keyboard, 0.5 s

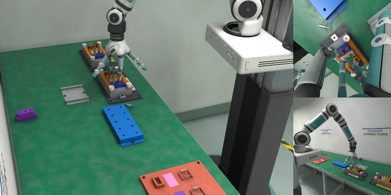R -100 767 1429, 2 100 -4, -33 5 94, 22, tips 0 -19 146, 112 -37 130, 11 15 147, -11 15 147, -112 -36 129. Base. Camera 884, 2 53 85, 100 -3 0

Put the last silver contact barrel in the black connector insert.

> d47 f53 s86 k2 e41 x2 thumb 0 1 0 middle -1 -1 0 ring 0 -1 0
